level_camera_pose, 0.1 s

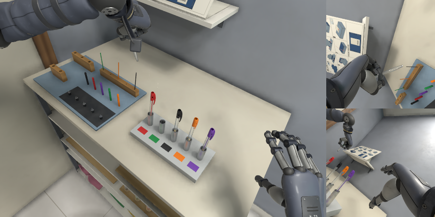R 257 373 216, -6 42 90, -3 -91 42, 96, tips 15 -12 123, 21 106 124, 4 106 125, -13 107 122, -28 104 102. L -78 285 554, -37 79 48, -78 1 -62, 0, tips 17 -39 107, 20 -51 108, 7 -44 64, -10 -42 57, -22 -41 52. Base. Camera 553, 6 72 69, 100 -8 0
R564593304494542590497409542096t500500500i500500500m500500500r500500500l500500500 L481571388463579548422501438000t500500500i500500500m500500500r500500500l500500500 B500500500

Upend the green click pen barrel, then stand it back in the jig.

L483571385467575557416504447000t501496498i501504498r500501501l500500501
